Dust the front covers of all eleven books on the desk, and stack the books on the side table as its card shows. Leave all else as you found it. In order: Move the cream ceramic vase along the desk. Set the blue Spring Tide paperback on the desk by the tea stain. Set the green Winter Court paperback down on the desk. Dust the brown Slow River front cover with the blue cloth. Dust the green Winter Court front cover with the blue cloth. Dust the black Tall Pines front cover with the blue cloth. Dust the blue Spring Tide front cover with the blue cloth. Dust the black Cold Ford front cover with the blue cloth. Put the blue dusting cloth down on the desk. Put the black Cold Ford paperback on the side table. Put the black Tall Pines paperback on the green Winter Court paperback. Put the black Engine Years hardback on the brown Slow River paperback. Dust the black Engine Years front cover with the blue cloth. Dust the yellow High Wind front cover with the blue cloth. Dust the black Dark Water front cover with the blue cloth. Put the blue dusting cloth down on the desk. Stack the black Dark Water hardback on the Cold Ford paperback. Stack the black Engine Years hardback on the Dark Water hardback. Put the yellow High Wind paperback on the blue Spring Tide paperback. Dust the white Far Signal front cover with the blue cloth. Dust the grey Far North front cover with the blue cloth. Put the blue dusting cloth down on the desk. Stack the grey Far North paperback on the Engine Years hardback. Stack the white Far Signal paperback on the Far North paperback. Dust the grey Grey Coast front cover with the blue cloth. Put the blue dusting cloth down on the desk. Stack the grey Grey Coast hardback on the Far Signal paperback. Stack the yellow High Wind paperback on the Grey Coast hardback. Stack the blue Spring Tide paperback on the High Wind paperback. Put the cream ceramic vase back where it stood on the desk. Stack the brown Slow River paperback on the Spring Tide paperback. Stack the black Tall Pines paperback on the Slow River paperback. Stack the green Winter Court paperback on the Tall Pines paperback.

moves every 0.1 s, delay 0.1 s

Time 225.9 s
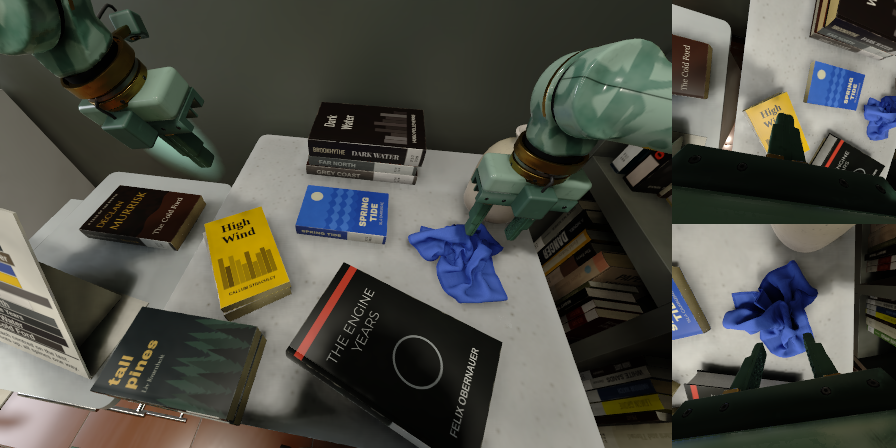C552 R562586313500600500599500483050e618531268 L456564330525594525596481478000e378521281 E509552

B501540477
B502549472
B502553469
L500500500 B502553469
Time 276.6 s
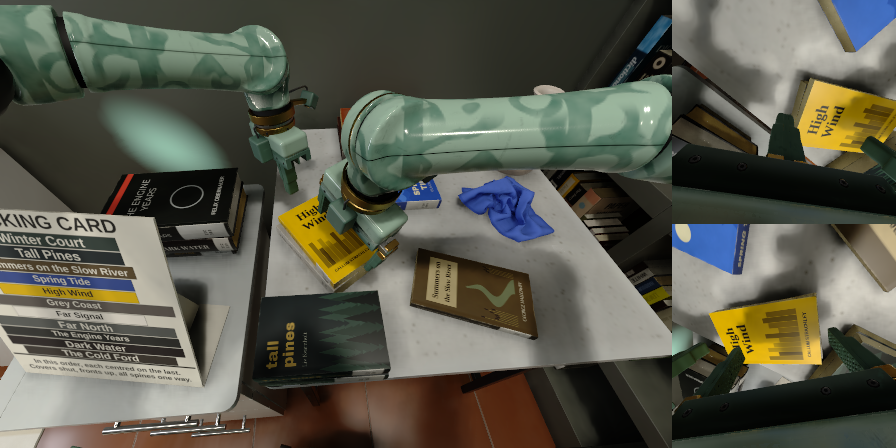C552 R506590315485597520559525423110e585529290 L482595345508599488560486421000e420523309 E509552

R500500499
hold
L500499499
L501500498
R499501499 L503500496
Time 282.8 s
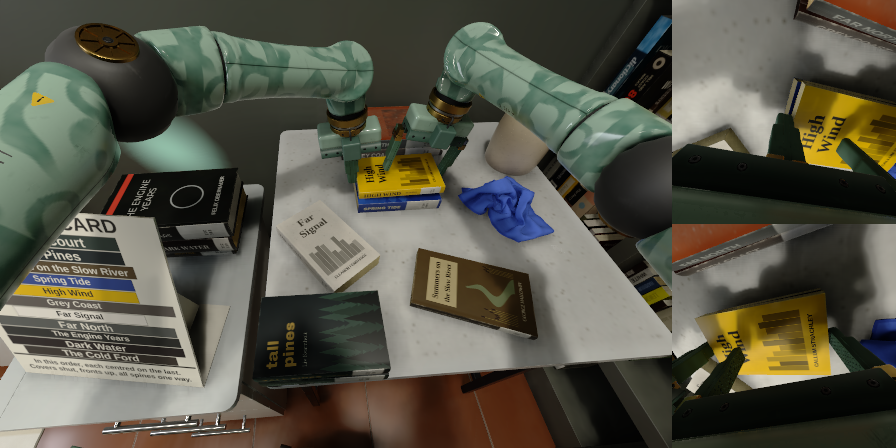C552 R543597361480598498598520506110e574542292 L512601359511599501599489507000e453529312 E509552

R485501498 L512500498
R485503497 L512502497
R484503497 L511503497
R484504497 L511502497
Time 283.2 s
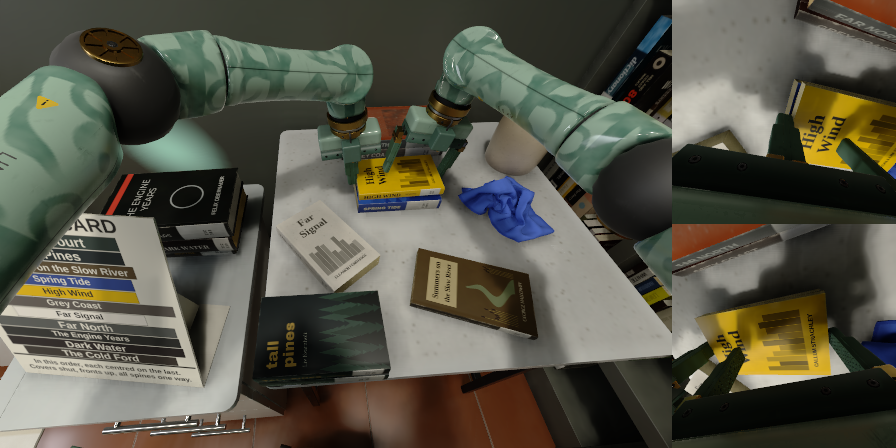C552 R544598361480598498598520506110e574543292 L512603359511599501599489507000e453529312 E509552

R500499499500500500500 L500499499500500500500
hold
hold
hold
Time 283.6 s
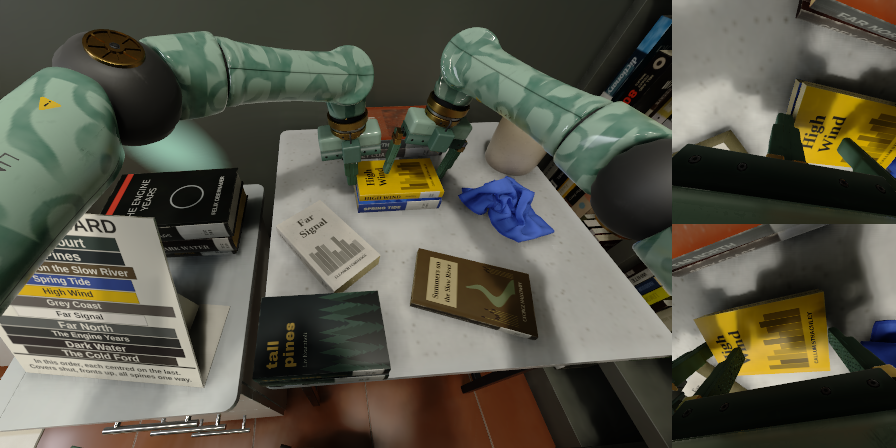C552 R544598361481598498598519506110e574543292 L512603359510600501599490507000e454530312 E509552

hold
hold
R503499500 L496499499
R508499500 L492499499
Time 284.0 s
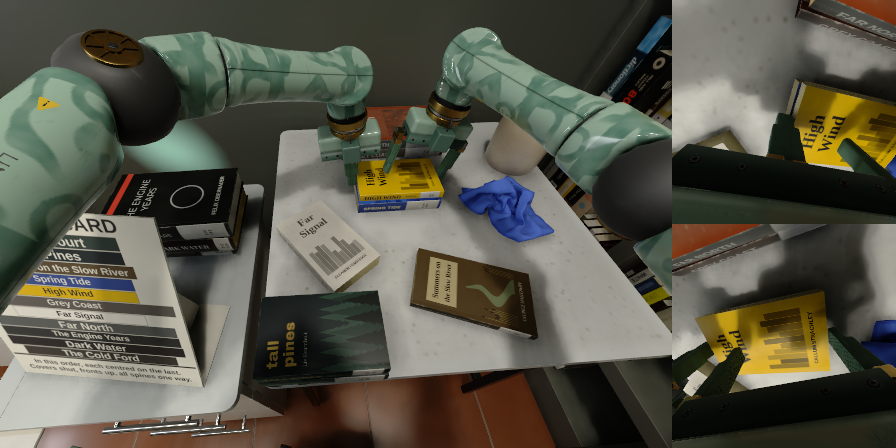C552 R544598361480598498598520506110e574543292 L512603359511599501599489507000e453530312 E509552

R512499501 L487499499
R513499501 L487499498
R509499500 L491499498
R504499499
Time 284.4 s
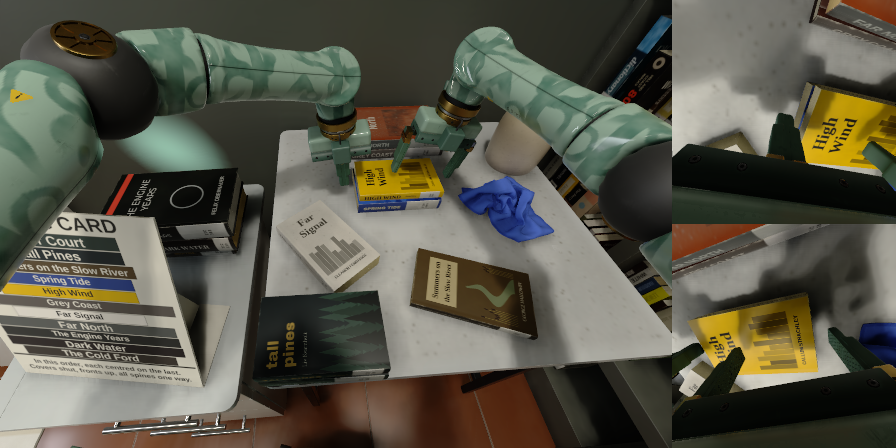C552 R549598362480598498598520506110e576543292 L507603359511599502599489507000e448528312 E509552

L499499500
hold
R500498500 L500498499
R500492499 L500492499
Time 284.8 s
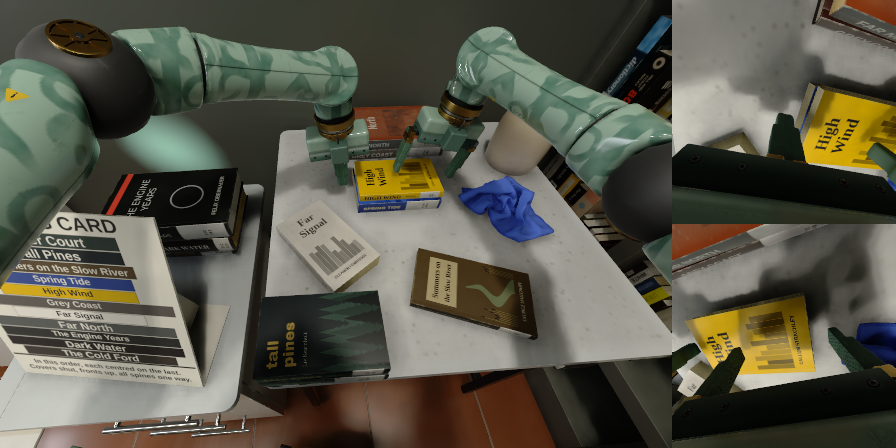C552 R549598361480598498598520506110e576543292 L507603359511599501599489507000e448528312 E509552

R501485499 L498485499
R505478498 L495476496501501500500
R511476496500500499494 L491470492502502499500
R521483492500500497500 L482470485504503499500
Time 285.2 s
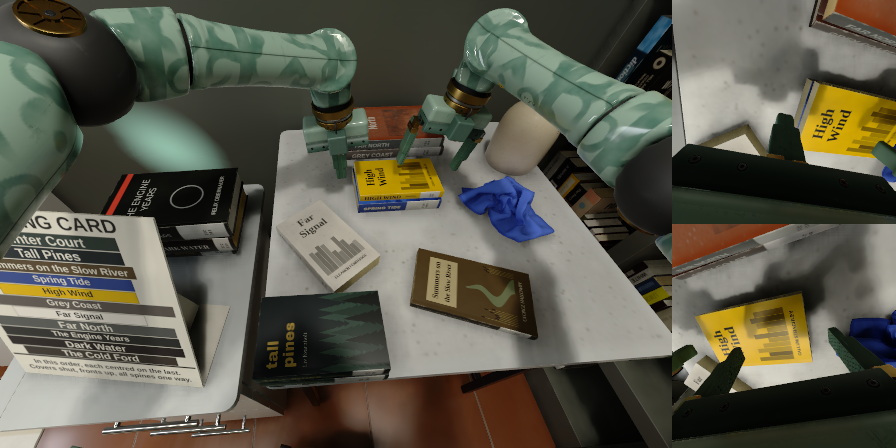C552 R550591361480598499598520506110e578541292 L506596358511599502599489506000e445525312 E509552

R530492489500500496494 L474474479505504498500e457470491
R536498486500500495500 L469476475506505498500
R539499486500500495495 L467475472506506498500
R540499485500500495500 L466474471507506497500
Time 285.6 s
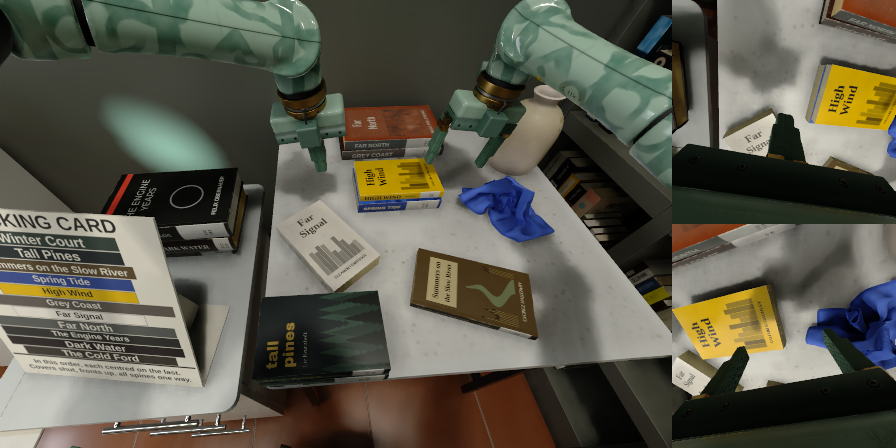C552 R563588356486599499599514506093e589539288 L495584350514598510599486498000e429513308 E509552

R540498485500500495494 L465474471507506497500
R540498486500500495500 L465474471506506498500
R541498486500500495495 L466474471506506498500
R539499486501500495500 L467475471506506498500
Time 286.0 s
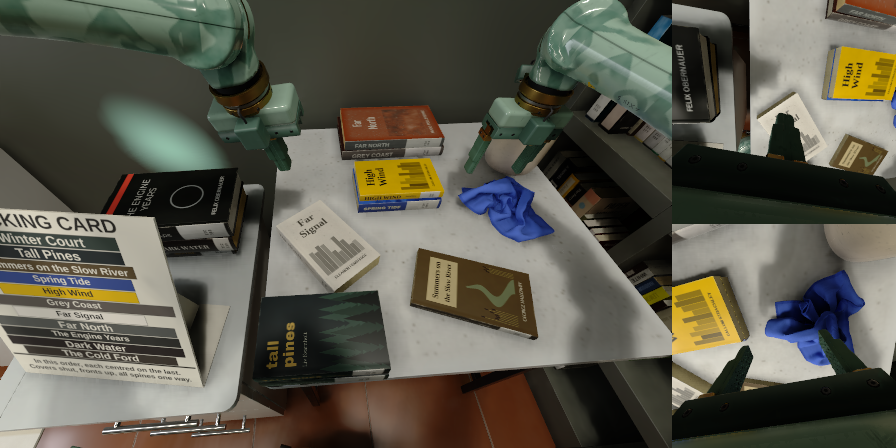C552 R580588351494600500600506506082e601539282 L480573338520596519598482488000e407506299 E509552

R536499487501500495500 L469477474506506498500
R527498490e515495489 L477483480504505499500
R518499494499500498500 L485489487502503499500
R509500497 L493495494501501500500
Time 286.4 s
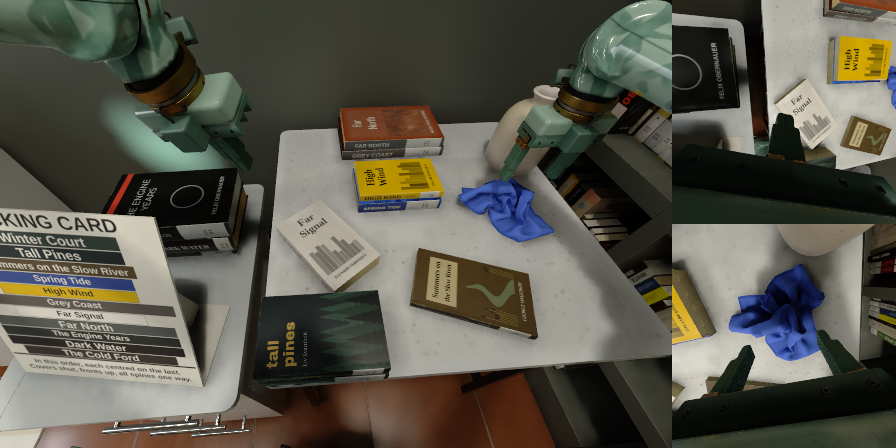C552 R594587346499600501600501506082e610538276 L469565329524594525596481479000e390506287 E509552

R503500499500500499497
R500499499500500500497
R500499499500500500500 L500499499
hold
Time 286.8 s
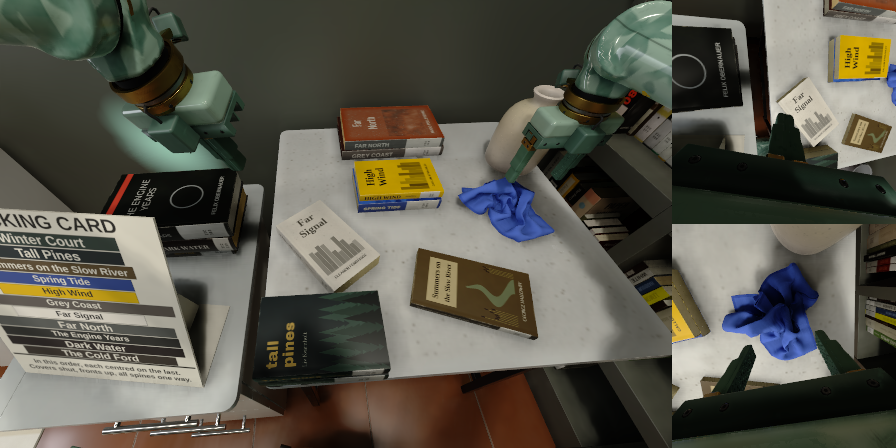C552 R595588345500600500600500506079e611538275 L468564328524594526596481479000e388506284 E509552

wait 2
R497505499
R495512498
R493523497
R492530497
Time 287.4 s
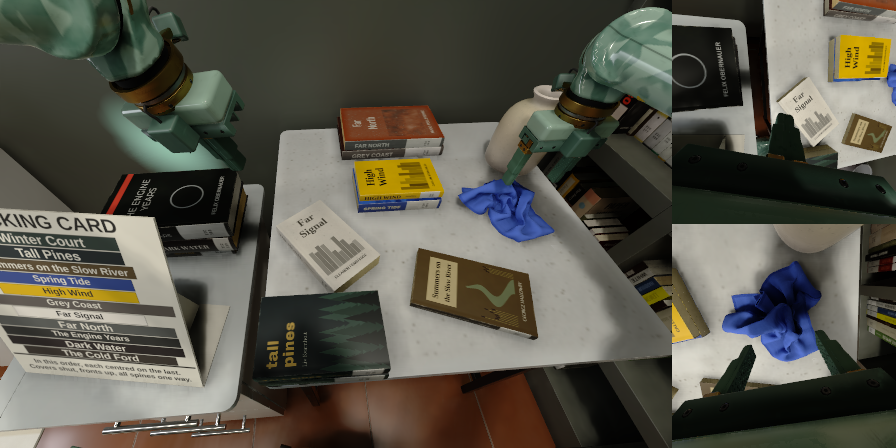C552 R594590345500600500600500506079e611539275 L468564328524594526596481479000e388506285 E509552

R493532498
R496529498
R499523499
R499516499501499500500
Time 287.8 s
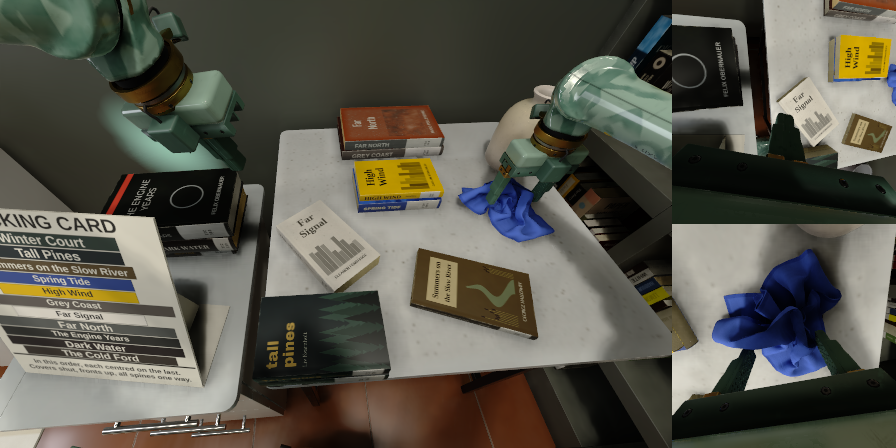C552 R592603344500600500600500506079e610546275 L468564328524594526596481479000e388506284 E509552

R500508500
hold
hold
R500499499500500500490
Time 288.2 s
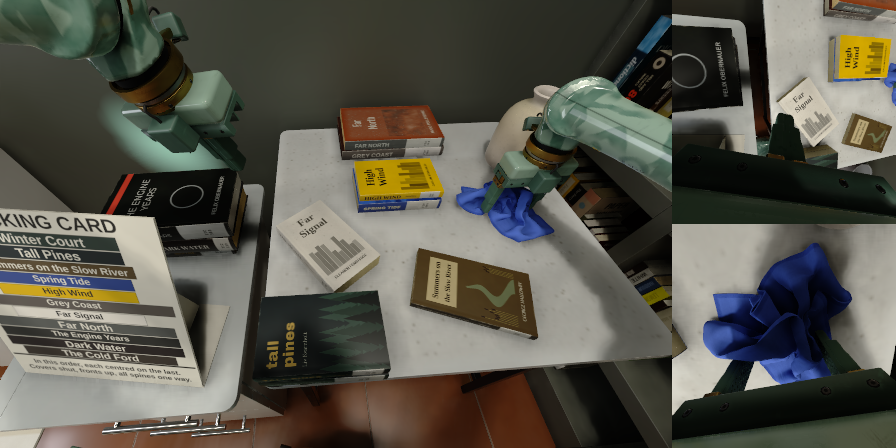C552 R592607344500600500600500507079e610548274 L468564328524594526596481479000e388506284 E509552

R500500499500500500490
R500500499500500500490
R500500500500500500490
R500499500500500500490
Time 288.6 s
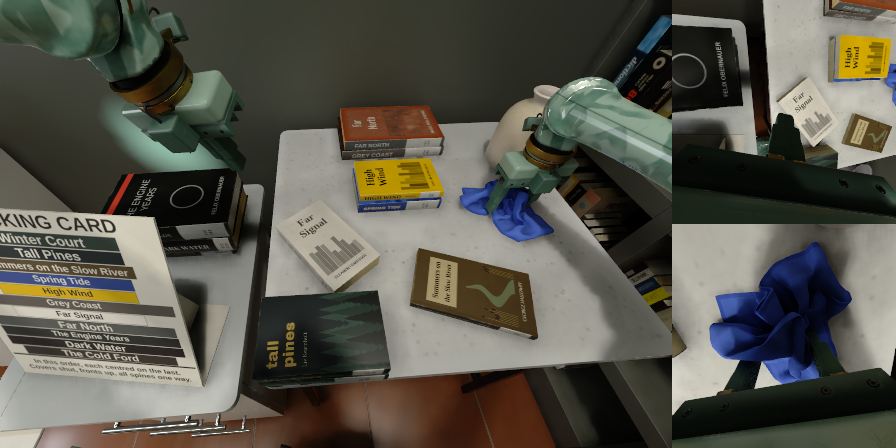C552 R592608344500600500600500507059e610548274 L468564328524594526596481479000e388506284 E509552

R500499500500500500490
R500499499500500500490
R500499499500500500490
R500499499500500500490
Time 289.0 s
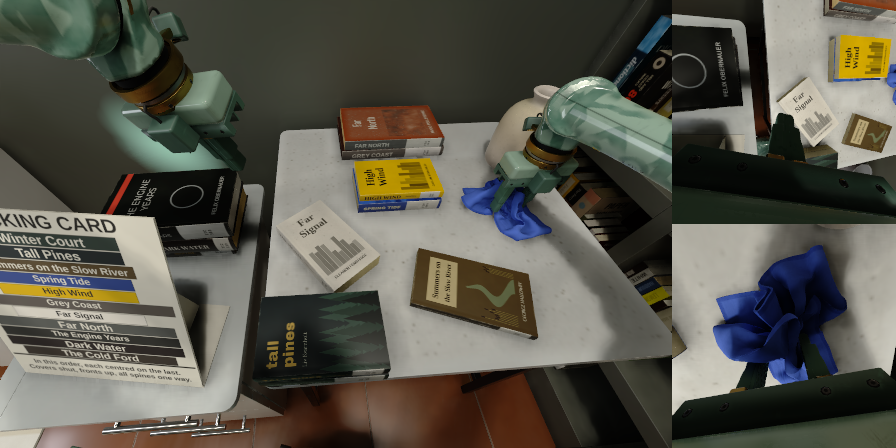C552 R592607344500600500600500507039e610548275 L468564328524594526596481479000e388506284 E509552

R500499500500500500490
R500500500500500500490
R500500500500500500490
R499500499500500500490
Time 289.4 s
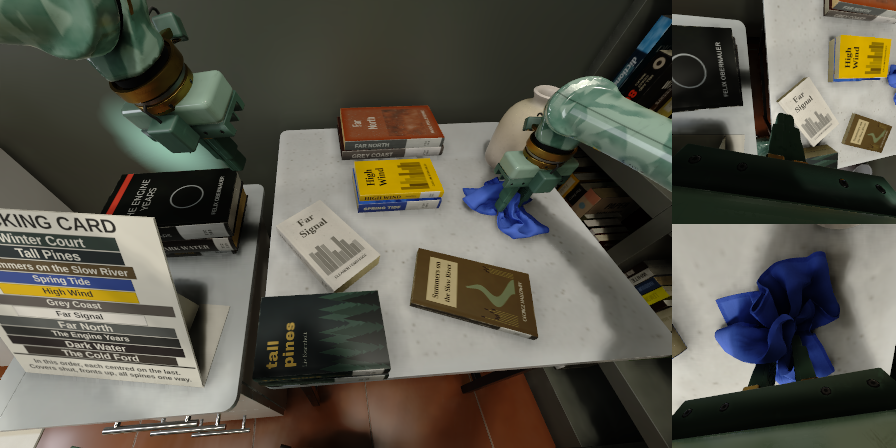C552 R592607344500600500600500507020e610548275 L468564328524594526596481479000e388506284 E509552

R499499499500500500490
R500500499500500500493
R501500500500500500493
R500500500500500500494
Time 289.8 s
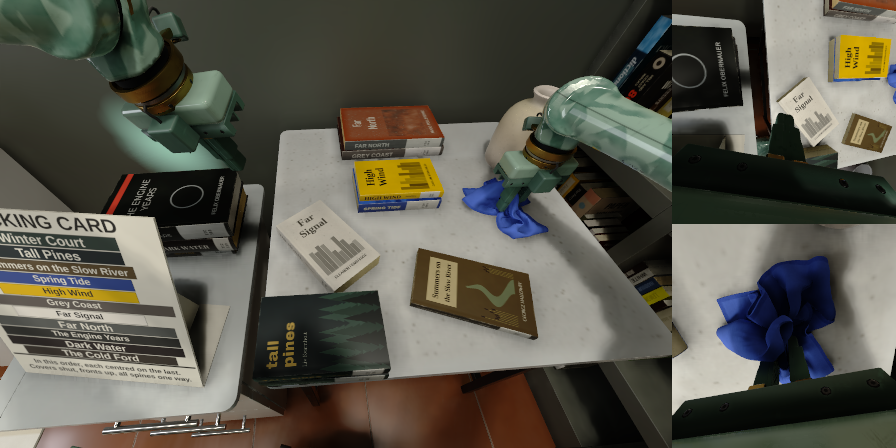C552 R591607344500600500600500507012e610548275 L468564328524594526596481479000e388506285 E509552

R500500500500500500494
R500500499500500500494
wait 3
R500499500
R500495500
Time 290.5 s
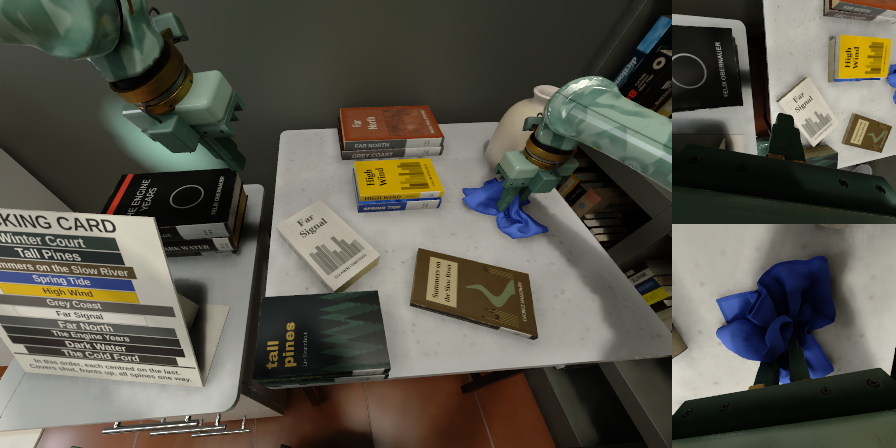C552 R592607344500600500600500506012e610548275 L468564328524594526596481479000e388506285 E509552

R500489499
R500478499
R500469499
R500464499
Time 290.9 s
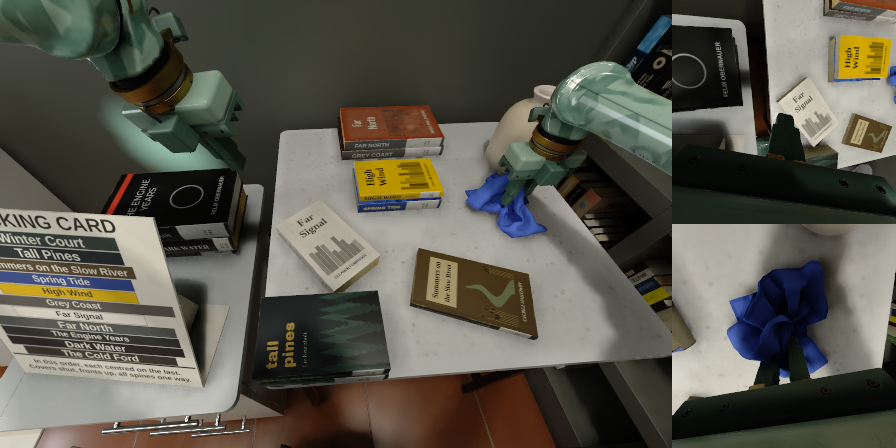C552 R592599344500600500600500507012e611544274 L468564328524594526596481479000e388506284 E509552

R500465499
R500473500
R500483500
R500492499
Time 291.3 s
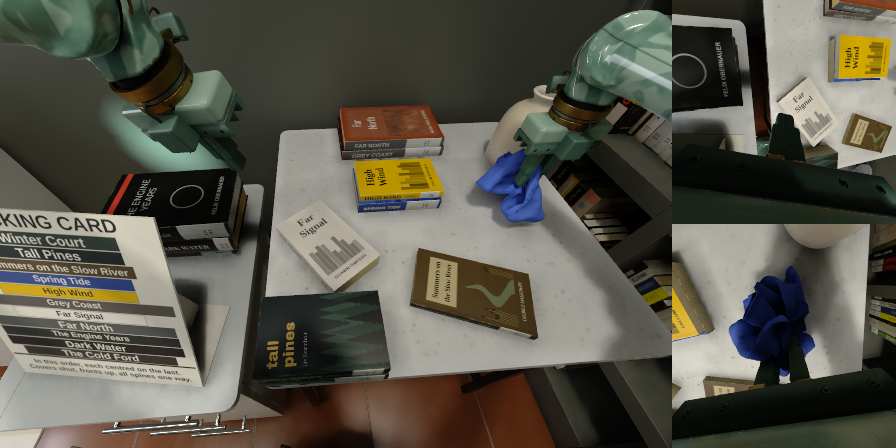C552 R592588344500600500600500507012e611538275 L468564328524594526596481479000e388506285 E509552

hold
hold
hold
B501499503
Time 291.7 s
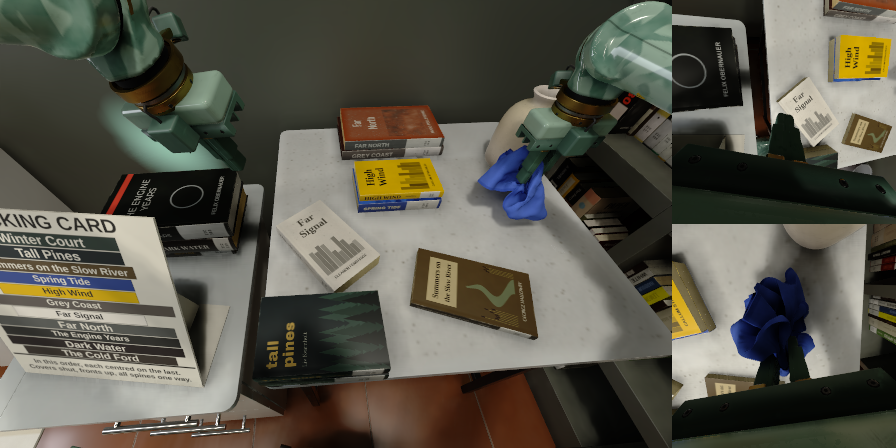C552 R592587344500600500600500507012e611538275 L468564328524594526596481479000e388506284 E509552

B503496511
B507491522
B511486534
B514482544
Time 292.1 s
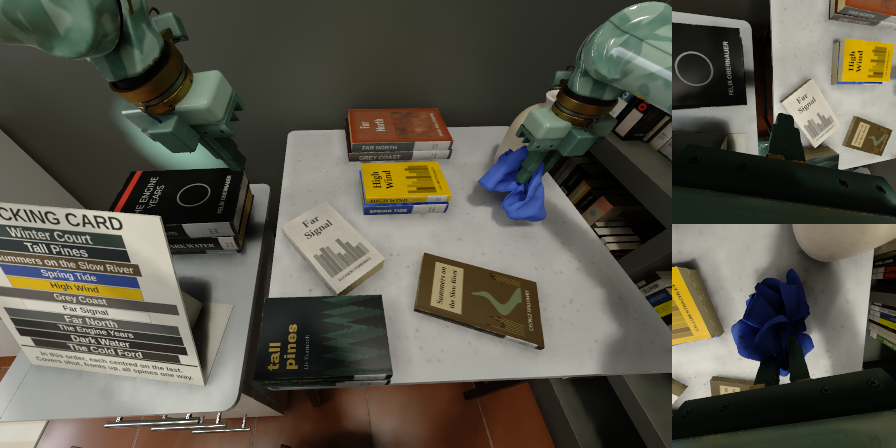C552 R592587344500600500600500507012e611538273 L468564328524594526596481479000e388506286 E509552

B517480553
B519478558
L499500500 B520476562
B520476562
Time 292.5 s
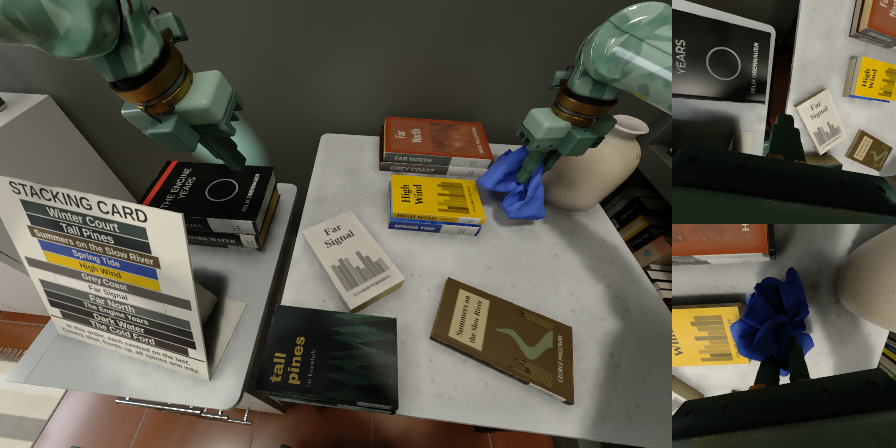C552 R592587344500600500600500506012e612538271 L468564328524594526596481479000e388506286 E509552

B519477560
B518479555
B516481548
R500499500 B512485538
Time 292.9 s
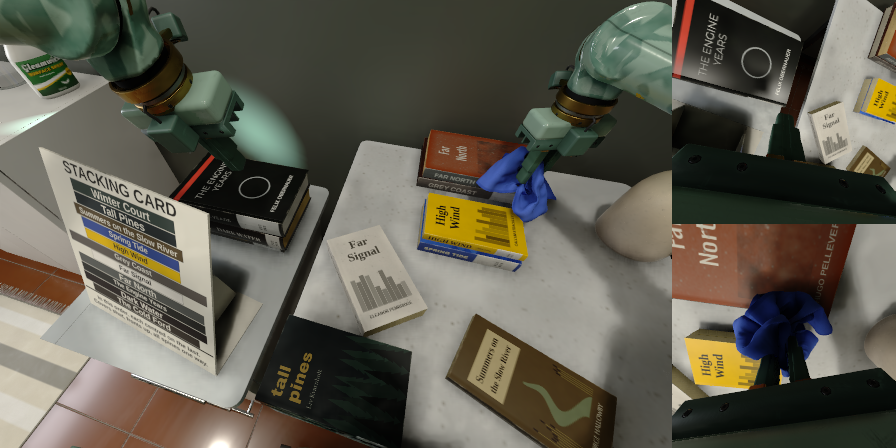C552 R592587344500600500600500506011e611538272 L467564328524594526596481479000e388507286 E509552

B508489527
B505494515
hold
hold
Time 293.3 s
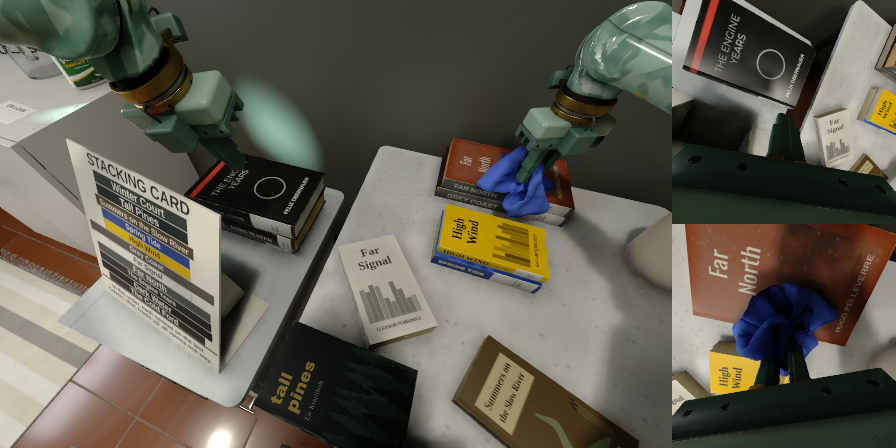C552 R592587344500600500600500506011e611538275 L467564328524594526596481479000e388507284 E509552

hold
R493499496500501500500
R484498493500503500500
R470497488500505500500
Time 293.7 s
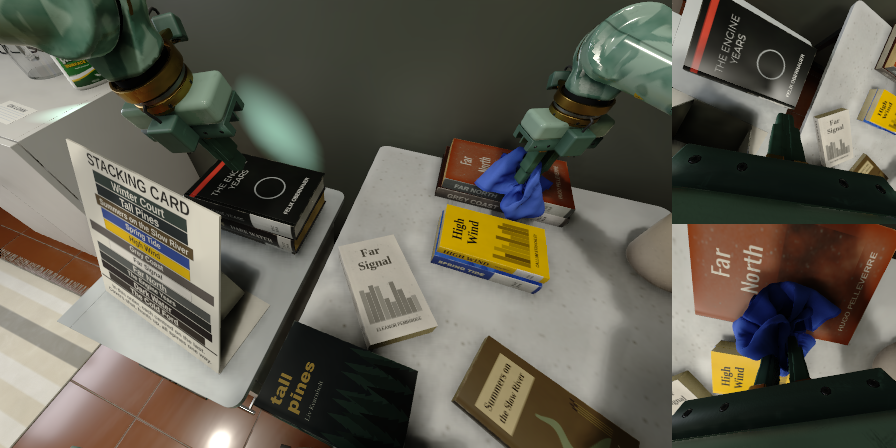C552 R590587343500600500600500505011e611538275 L467564328524594526596481479000e388506284 E509552

R459496483500507500500 L499499499
R452496480500508501500
R450496479499509501500
R450496479499509501500
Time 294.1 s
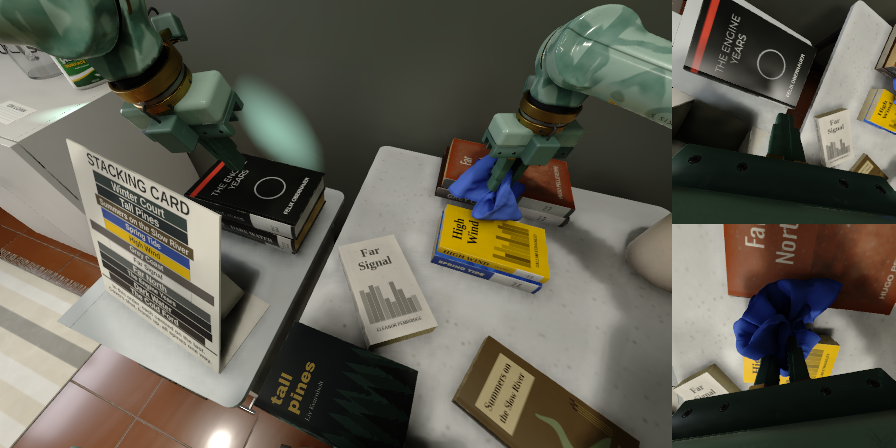C552 R572586337500600501600500494011e611536275 L467564328524594525596481479000e388507284 E509552

R449496479500509501500 L499499499
R450495479500509501500
R449495478499510501500
R450496479499510500500 L499500499
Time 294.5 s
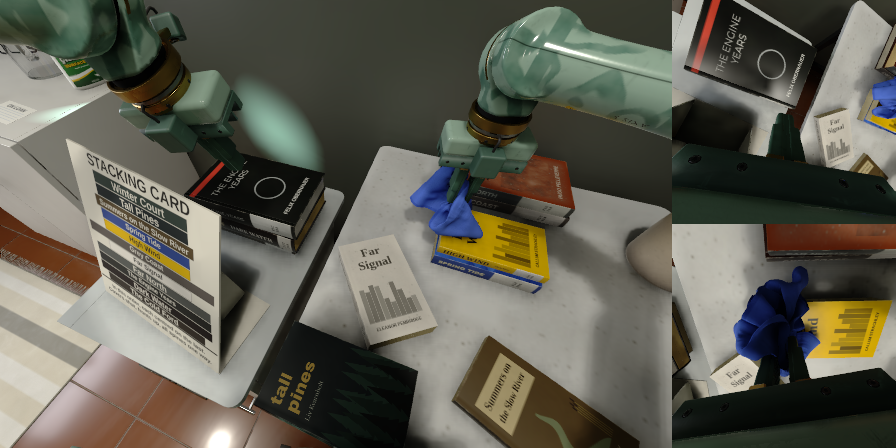C552 R548584328500600500598500479011e603530281 L467564328524594526596481479000e387507284 E509552

R450496479500509500500 L499500499500499500500
R453496481500508501500
R457498482500508501500
R467507486500507501500 L500499499
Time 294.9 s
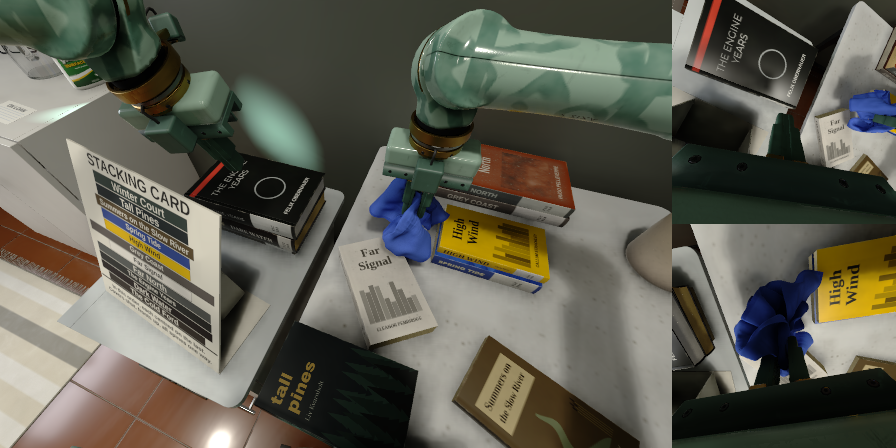C552 R531583321500600500595500469011e595526285 L467564328524594526596481480000e387507284 E509552

R478518491
R490527495500502501500
R496531498e498524503
R500526500
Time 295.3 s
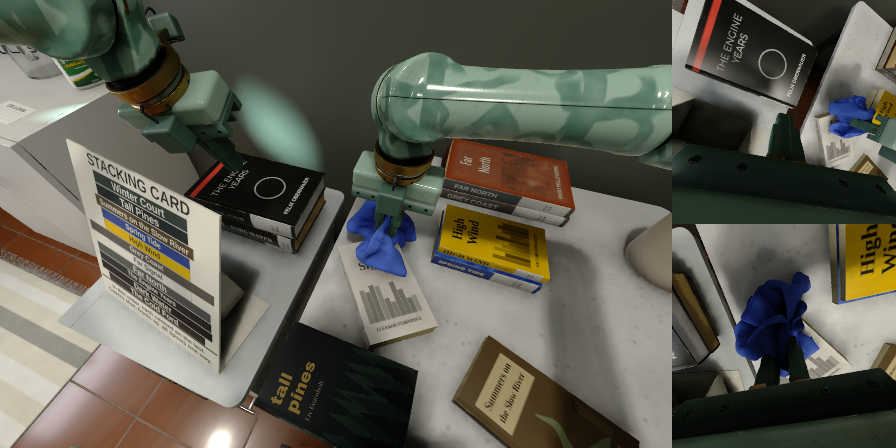C552 R523591318500600500593500464011e588528288 L467564328524594526596481480000e387507284 E509552

R500519500
R500509499
R500503499
hold
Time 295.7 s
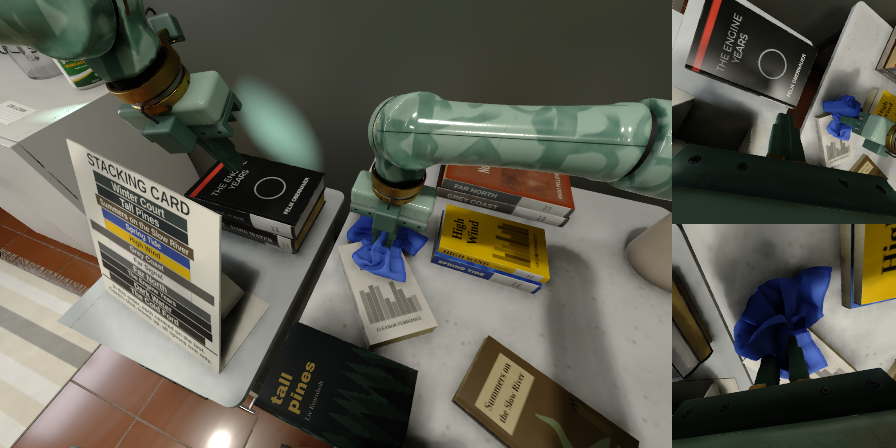C552 R522598318500600500593500464011e588535289 L467564328524594526596481480000e387507284 E509552

hold
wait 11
R503501487
R508503466
R512502452
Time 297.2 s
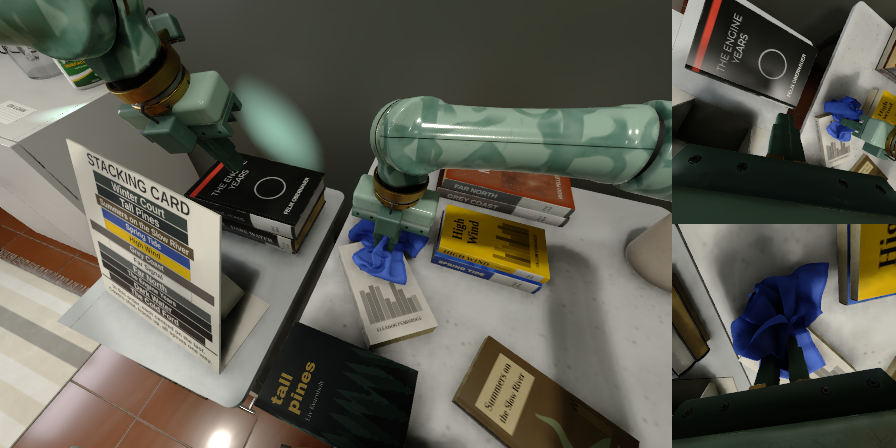C552 R523599314500600500593500464011e589535288 L467564328524594526596481480000e387507284 E509552

R514500447
R514501446
R514501447 L500500499
R500501457
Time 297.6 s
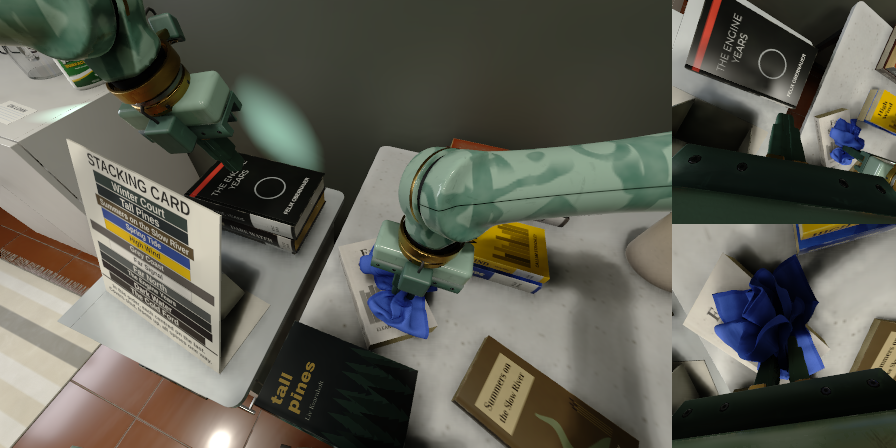C552 R529599290500600502593501464011e600531283 L467564328524594526596481480000e387507284 E509552

R478501474
R469501501
R474501529
R482502547
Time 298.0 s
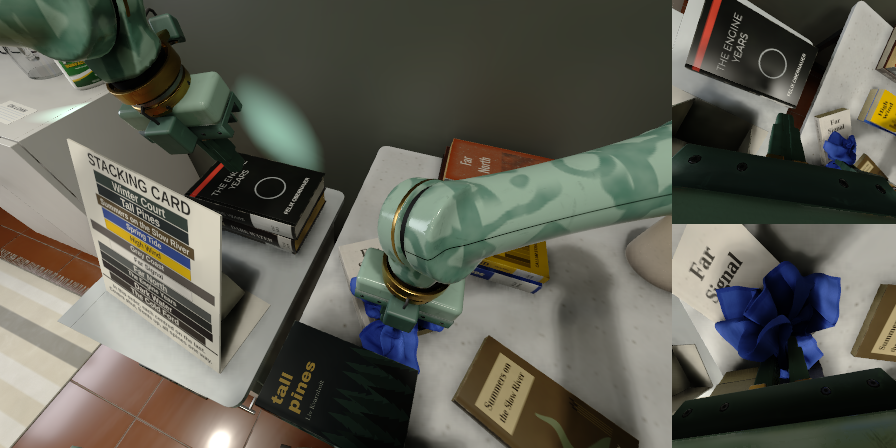C552 R521599287501600500593500464011e593530286 L467564328524594526596481480000e388507284 E509552

R486501553
R486501554
R485501554
R496501542
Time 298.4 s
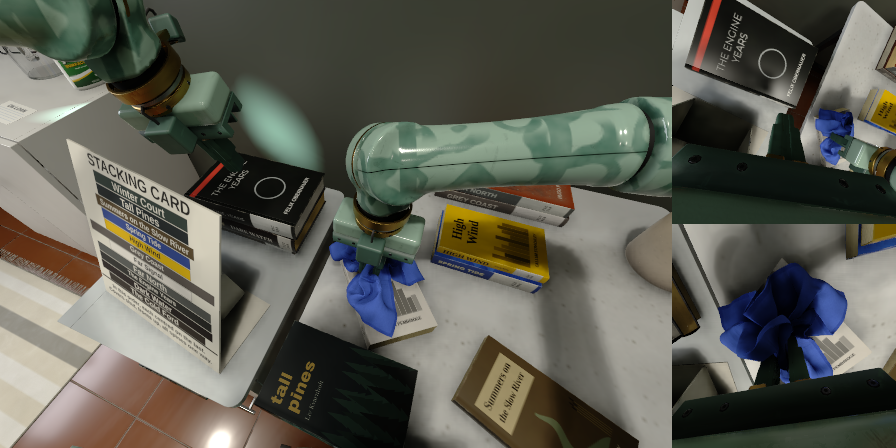C552 R515599308500600499593500464011e585532290 L467564328524594526596481480000e387507284 E509552

R514501525
R527501513
R530501509
R526501493
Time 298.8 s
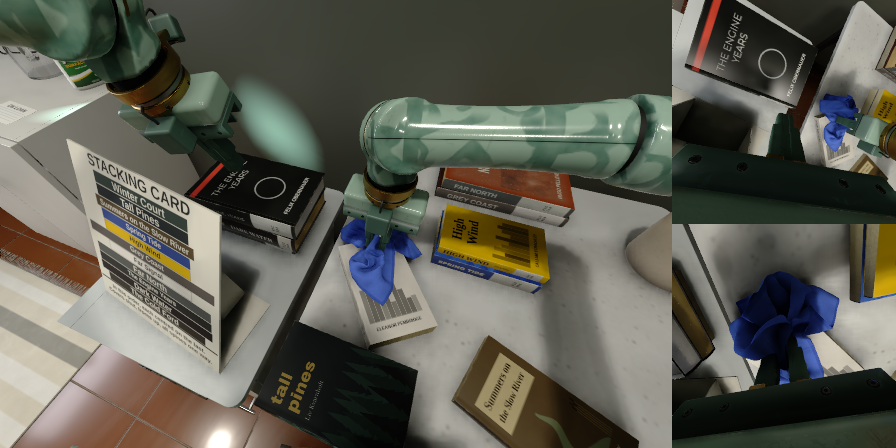C552 R521599318499600500593501464011e586533290 L467564328524594526596481480000e387507284 E509552

R520501469
R516501452
R515501447
R515502447
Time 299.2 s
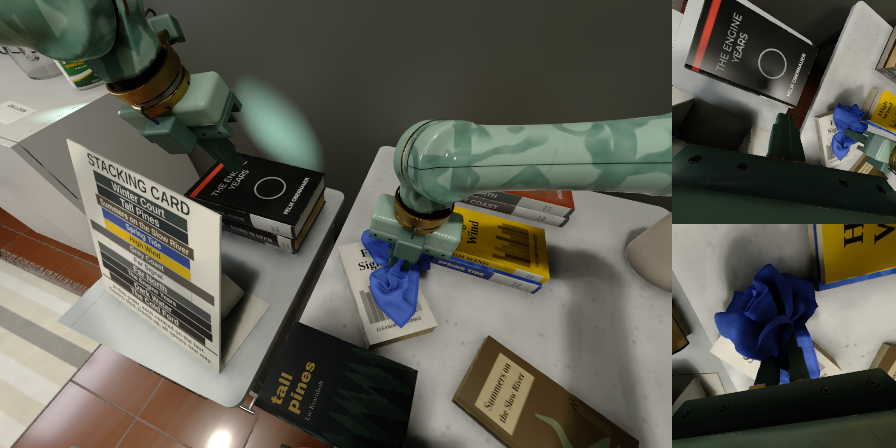C552 R529599305499600502593501464011e596532285 L467564328524594526596481480000e387507284 E509552

R514501447
R501501457
R481502473
R467502486
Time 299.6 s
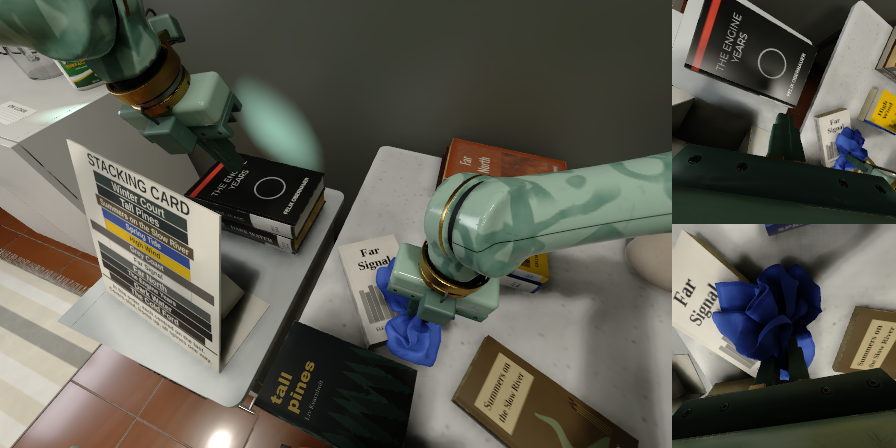C552 R531600286500600502593501463011e602529281 L467564328524594526596481480000e387507284 E509552

R462501490
R468501506
R477501530
R483502547
